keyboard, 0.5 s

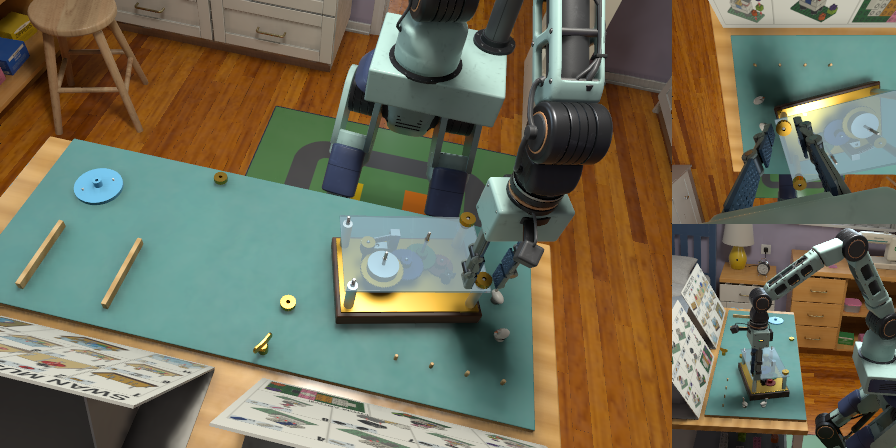R 280 643 422, 0 100 0, -100 0 -6, 36. Base. Camera 772, 7 79 61, 100 -9 0

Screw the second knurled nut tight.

> s1 q51 x36
